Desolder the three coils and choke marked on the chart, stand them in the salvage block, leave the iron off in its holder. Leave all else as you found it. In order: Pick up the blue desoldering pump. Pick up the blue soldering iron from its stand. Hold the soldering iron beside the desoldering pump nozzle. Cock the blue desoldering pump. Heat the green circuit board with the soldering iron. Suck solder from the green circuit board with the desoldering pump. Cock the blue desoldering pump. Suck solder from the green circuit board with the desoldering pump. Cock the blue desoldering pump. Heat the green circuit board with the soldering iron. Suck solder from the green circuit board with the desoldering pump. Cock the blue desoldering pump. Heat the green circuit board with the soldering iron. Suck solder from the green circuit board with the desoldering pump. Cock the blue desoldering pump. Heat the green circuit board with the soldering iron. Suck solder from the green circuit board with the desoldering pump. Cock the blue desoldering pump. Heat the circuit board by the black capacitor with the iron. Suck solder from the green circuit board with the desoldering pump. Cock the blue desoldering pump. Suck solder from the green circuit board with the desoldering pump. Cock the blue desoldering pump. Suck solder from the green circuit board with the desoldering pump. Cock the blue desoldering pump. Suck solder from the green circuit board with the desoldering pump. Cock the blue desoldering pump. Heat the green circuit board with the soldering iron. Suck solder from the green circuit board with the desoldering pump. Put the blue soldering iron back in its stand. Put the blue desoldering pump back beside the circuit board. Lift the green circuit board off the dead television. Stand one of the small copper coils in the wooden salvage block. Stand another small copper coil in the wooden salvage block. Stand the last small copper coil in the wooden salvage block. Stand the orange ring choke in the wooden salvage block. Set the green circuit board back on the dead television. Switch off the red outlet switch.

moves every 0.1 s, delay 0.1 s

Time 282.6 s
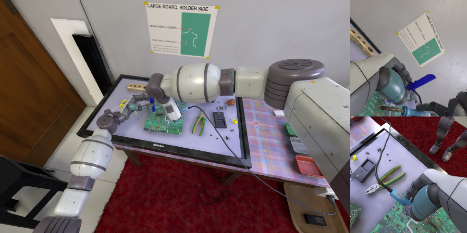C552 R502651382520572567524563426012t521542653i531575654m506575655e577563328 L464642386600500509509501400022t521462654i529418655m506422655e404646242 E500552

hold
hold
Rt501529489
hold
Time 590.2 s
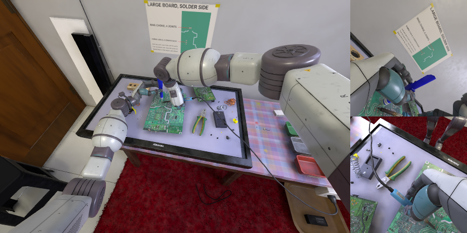C552 R509649402530574560505562422012t520542653i530575654m506575654e570555331 L474641414600500509509502400022t521463654i530419655m506422655e419639270 E500552

Rt501528489
L501499500
hold
hold
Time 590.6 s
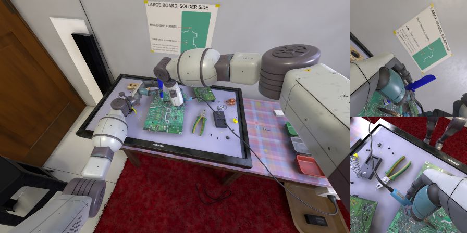C552 R509649402530574560505562422012t520542653i530575654m506575654e570555331 L474640414600499509509502400022t521463654i530419655m506422655e419639270 E500552

hold
hold
hold
hold
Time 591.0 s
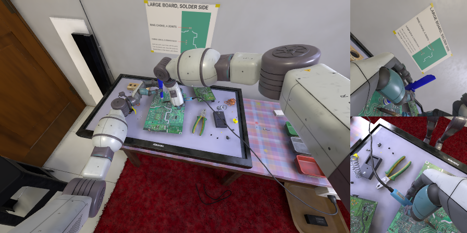C552 R509649402530574560505562422012t520542653i530575654m506575654e570555331 L474640414600500509509502400022t521463654i530419655m506422655e419639270 E500552

hold
hold
L499500500
hold
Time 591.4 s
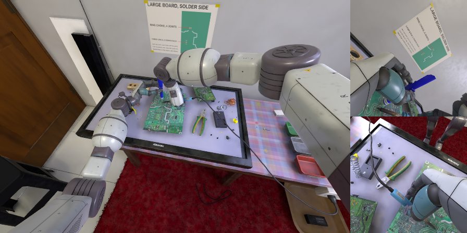C552 R509649402530574560505562422012t520542653i530575654m506575654e570555331 L474640414600499509509502400022t521463654i530419655m506422655e419639270 E500552

hold
hold
hold
hold
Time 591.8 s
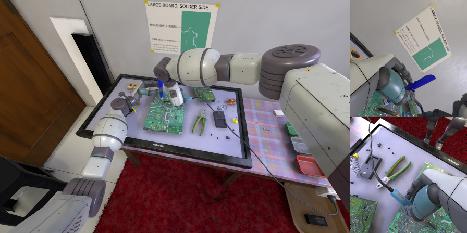C552 R509649402530574560505562422012t520542653i530575654m506575654e570555331 L474640414600499509509502400022t521463654i530419655m506422655e419639270 E500552

Rt500528489 L500501499
hold
hold
hold
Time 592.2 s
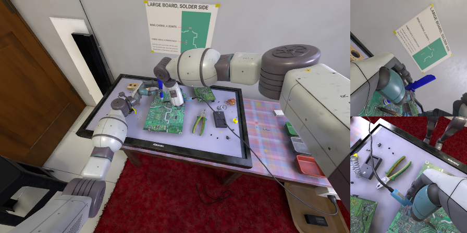C552 R509649402530574560505562422012t520542653i530575654m506575654e570555331 L474641414600499509509502400022t521463654i530419655m506422655e419639270 E500552

hold
hold
hold
hold
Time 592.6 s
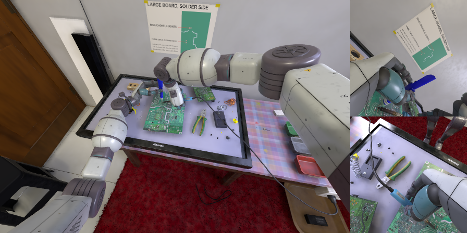C552 R509649402530574560505562422012t520542653i530575654m506575654e570555331 L474641414600499509509502400022t521463654i530419655m506422655e419639270 E500552

hold
hold
hold
R500500499
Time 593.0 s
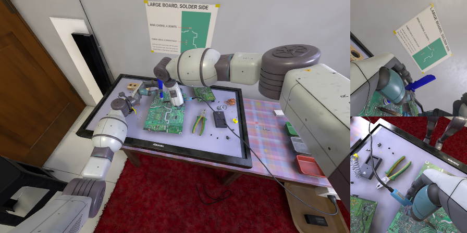C552 R509649402530574560505562422012t520542653i530575654m506575654e570555331 L474641414600499509509502400022t521463654i530419655m506422655e419639270 E500552

hold
hold
hold
hold
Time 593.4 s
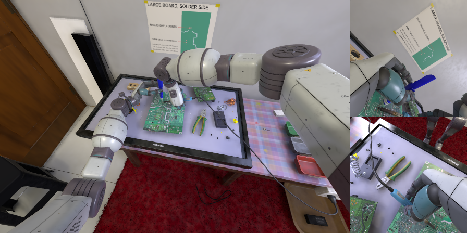C552 R509649402530574560505562422012t520542653i530575654m506575654e570555331 L474641414600499509509502400022t521463654i530419655m506422655e419639270 E500552

hold
Rt499528489i500480492
hold
hold
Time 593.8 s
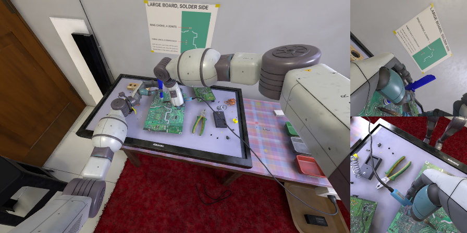C552 R509649402530574560505562422012t520542653i530575654m506575654e570555331 L474641414600499509509502400022t521463654i530419655m506422655e419639270 E500552

hold
L500501500
hold
hold
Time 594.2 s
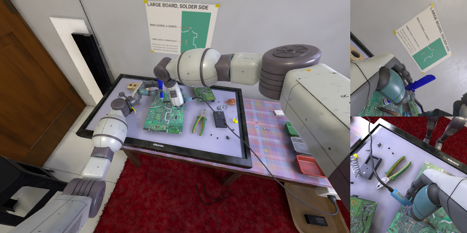C552 R509649402530574560505562422012t520542653i530575654m506575654e571555331 L474641414600500509509502400022t521463654i530419655m506422655e419639270 E500552

hold
hold
hold
hold
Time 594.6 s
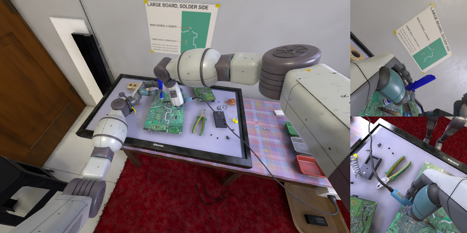C552 R509649402530574560505562422012t520542653i530575654m506575654e571555331 L474641414600499509509502400022t521463654i530419655m506422655e419639270 E500552

hold
hold
L499500500
hold
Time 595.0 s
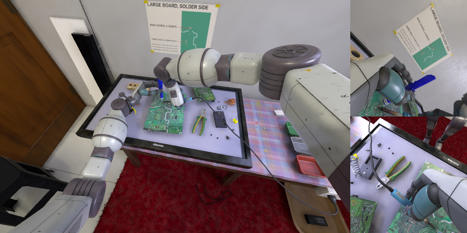C552 R509649402530574560505562422012t520542653i530575654m506575654e571555331 L474641414600499509509502400022t521463654i530419655m506422655e419639270 E500552

hold
hold
hold
hold
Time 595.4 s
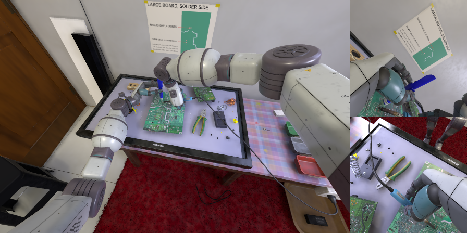C552 R509649402530574560505562422012t520542653i530575654m506575654e571555331 L473641414600499509509502400022t521463654i530419655m506422655e419639270 E500552

hold
hold
hold
hold
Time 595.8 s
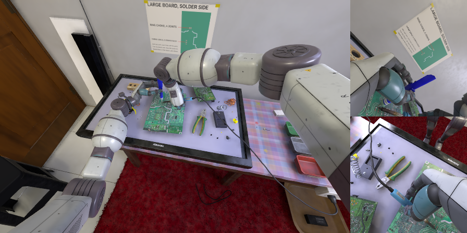C552 R509649402530574560505562422012t520542653i530575654m506575654e571555331 L473641414600499509509502400022t521463654i530419655m506422655e419639270 E500552

hold
hold
hold
hold
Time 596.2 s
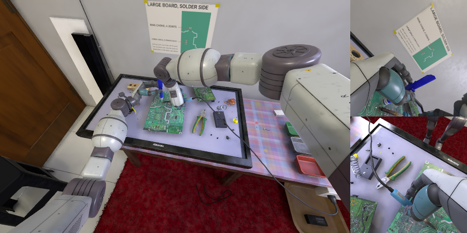C552 R509649402530574560505562422012t520542653i530575654m506575654e571555331 L473641414600499509509502400022t521463654i530419655m506422655e419639270 E500552

L500501500
hold
hold
hold
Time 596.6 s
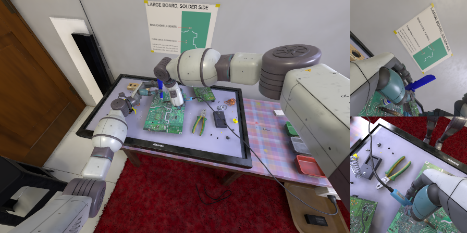C552 R509649402530574560505562422012t520542653i530575654m506575654e571555331 L473641414600499509509502400022t521463654i530419655m506422655e419639270 E500552

hold
hold
hold
hold
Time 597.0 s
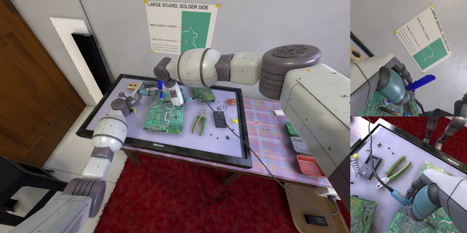C552 R509649402530574560505562422012t520542653i530575654m506575654e571555331 L473641414600499509509502400022t521463654i530419655m506422655e419639270 E500552

hold
Rt498528489m500491496
hold
hold
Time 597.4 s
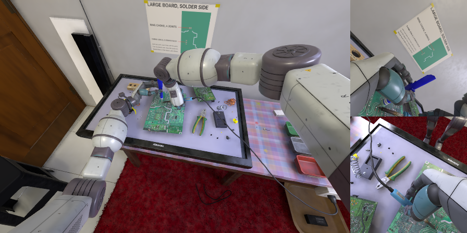C552 R509649402530574560505562422012t519542653i530575654m506575654e571555331 L473641414600499509509502400022t521463654i530419655m506422655e419639270 E500552

R504499499 L500503501
R507497498 L500505501
hold
R502499499 L500501500
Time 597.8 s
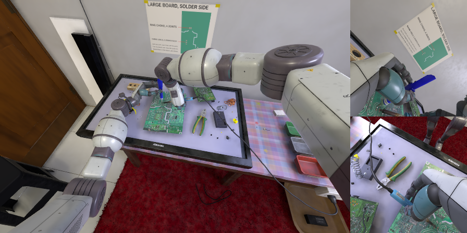C552 R511648402530574560505562422012t518542652i530574654m506575654e573555330 L473643414600499509509502400022t521463654i530419655m506422655e420639270 E500552

hold
hold
hold
L500500501t502491497i500505498m500503498
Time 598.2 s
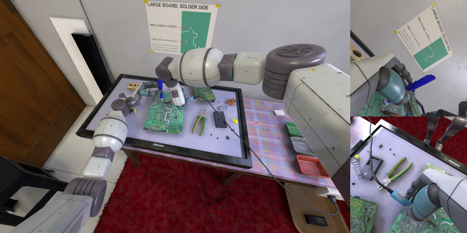C552 R511648401530574560505562422012t518542652i530574654m506576654e573555330 L473643414600499509509502400022t521463654i530419655m506422655e420639270 E500552

L500500502t502485496i499508498m501505498
Lt502484495i499510497
L500500501m500506498
hold
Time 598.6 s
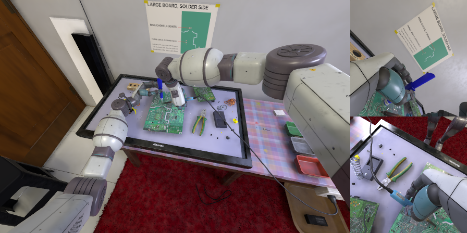C552 R511648401530574560505562422012t518542652i530574654m506576654e573555330 L473643415600499509509502400019t522461653i529420655m506423655e420639271 E500552

Lt501485496m500506498
hold
R502497500e501495501 L500496500
R506492499e505492501 L500489500
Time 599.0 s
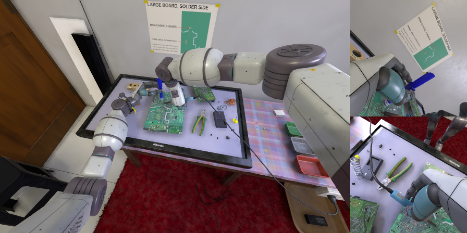C552 R511648401530574560505562422012t518542652i530574654m506576654e573554330 L473643415600499509509502400019t522461653i529420654m506423654e420639271 E500552

R509488498e509490500 L500483500
R510487497 L500480500
R507490497 L500485500
R504495498 L499493500
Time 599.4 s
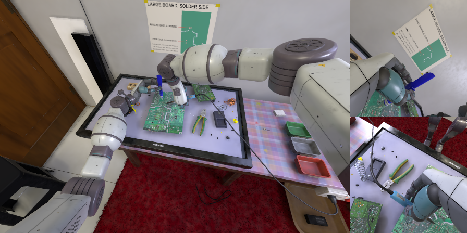C552 R514644400530574560505562422012t517542652i530574654m506576655e577551330 L473636415600500509509502400019t522461653i529420654m506423654e417638271 E500552

Lt500485496
Rt502528490m501488496
hold
R502497498 L499499498
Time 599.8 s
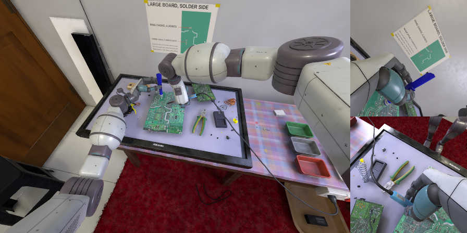C552 R515643400530574560505562422012t517542653i531573654m506576655e578550330 L473635415600500509509502400019t521461653i529420654m506423655e417638270 E500552

R514487490 L492495489499500500500
R526478478 L484491478497500500500
R524481464500500501500t503528489e542484488 L483492466492501500500e462504468
R512492452500500502500e536491488 L488496458488502500500e456501463
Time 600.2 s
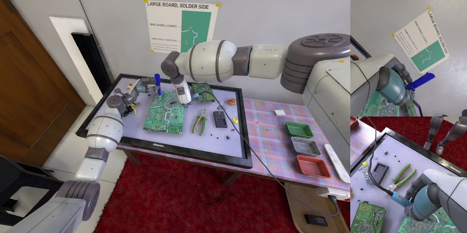C552 R522638394530574561505562422012t517542653i531573653m506576655e589546327 L469633409600500510510499400019t521461653i529420654m506423655e409639263 E500552

R502502445500500503500e529498489 L491502454485502499500e454498460
R497506443500500503500e524502490 L493504454484501499500
R496508442500500503500t504529489m500488495e522506490 L493505453483502499500
R495508441500500503500e519506491 L493504453483502499500
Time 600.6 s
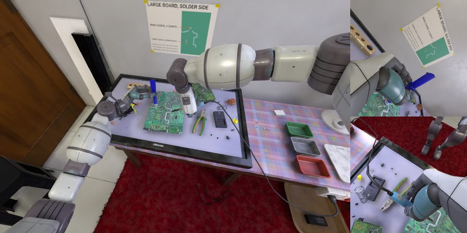C552 R522639373527574562503563423012t517542653i531573653m506577655e600546323 L466634391600501509509478403019t521461653i529420654m506423655e390638247 E500552

R496508441500500503500e518507491 L493504453483502499500
R495508441500500503500e515507492 L493503453483502499500
R495508441499500503500e512509493 L492504453483502499500t499485496
R495508441499501503500e510510494 L493504453483503500500
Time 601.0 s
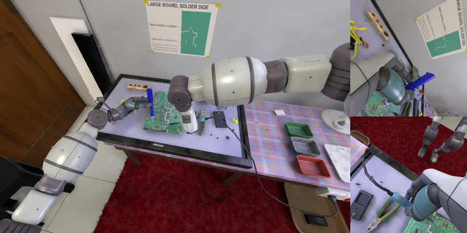C552 R520642350523574563501564423012t517542653i531573653m506577655e606549320 L463635372600502507507456411019t521461653i529420654m506423655e374631233 E500552

R496508442500501503500t505529489e509512494 L493505453483503500500
R495508442500500504500e506514494 L493504453483502500500
R495508442500500504500e504515495 L493505454483502499500
R496508442500500503500e501516497 L494506455483502499500
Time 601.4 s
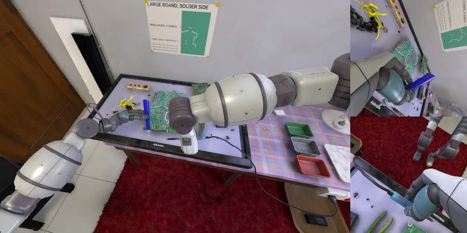C552 R518645326520575563497564424012t517542653i531573653m506576655e608554317 L460637353600503505505436424019t520461653i529421654m506422655e361622221 E500552

R496509442500500503500e498518498 L497510458483503499500
R494510444500500503500t506529489 L501514462483503500500
R490515449500500503500 L505518468483502500500
R484521456500500503500 L508521472483502499500
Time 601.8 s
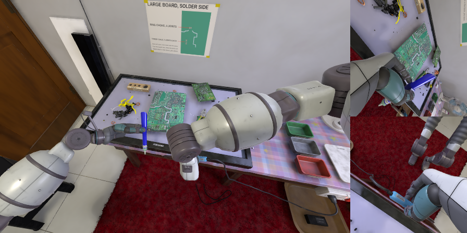C552 R516649303517575563495565424012t518542653i531573654m506576655e606563317 L459641336600502502503420441019t520461653i529421654m506422655e354615215 E500552

R477530466500500503500 L510523475483502499500
R471537473500500503500 L511524476483502499500
R468542477500500503500 L512526476483502500500
R468542477500499503500 L513527477483502500500
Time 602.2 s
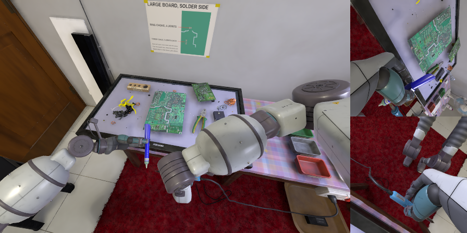C552 R506662290514576564492565425012t518541653i531573654m506576655e593579317 L464650325600501500501408461019t520461653i529421654m506422655e354615213 E500552

R468543478500499504500 L514527477483502500500
R468543479500499504500e468536492 L515527478483502500500
R472544483500500503500e472533491 L515526480485502500500
R478544489e477529490 L515524482488501500500
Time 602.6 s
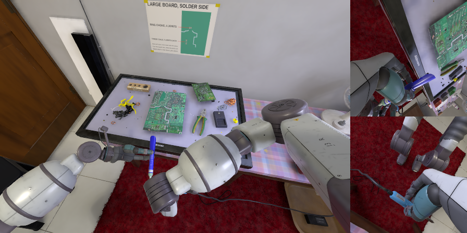C552 R495677282511576564490565425012t518542653i531573654m506576655e583591316 L469660317600500498500402482019t520461653i529420654m506422655e356616214 E500552

R485546495t506529488e485526488 L516523485492501501500
R490544500e491520489 L518521489496501501500
R495529510500499502500e498508495 L518520492
R499512519 L516519495499500500500t501485496i501509498m500507497
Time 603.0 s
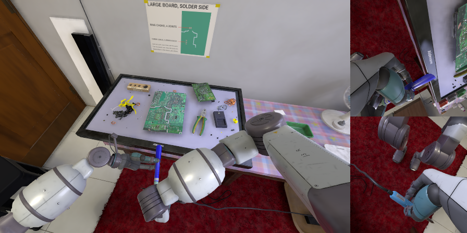C552 R487698280511576564489565425012t518541653i531573654m506576655e575603311 L476671311600500497500400494019t520461653i529420654m506422655e361622215 E500552

R501501528 L511517497
R502500528 L506514500
R501500519 L502509500
L500504500
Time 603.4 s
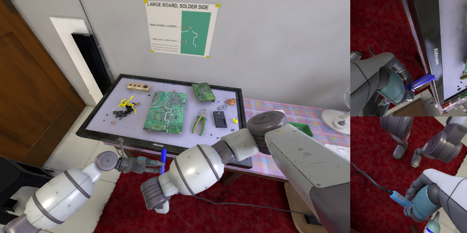C552 R488699290509576565489565425012t518541652i531573654m506576655e577599313 L480677309600500497499400495019t520461653i530421655m505423655e364625214 E500552

hold
R500499500t507529489i498483493
hold
hold
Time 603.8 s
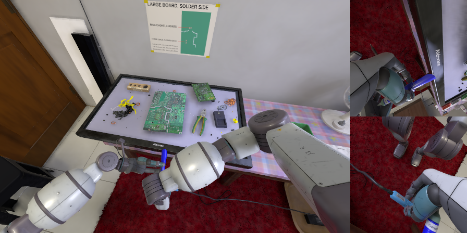C552 R488699291509576564489565425012t519541653i529574654m506575655e577599313 L480677309600500497500400495019t520461653i530421655m505423655e364625214 E500552

hold
R500500508 L499501503499499501500
R501500516 L499501505497499502500
R501500520 L499501506496499503500
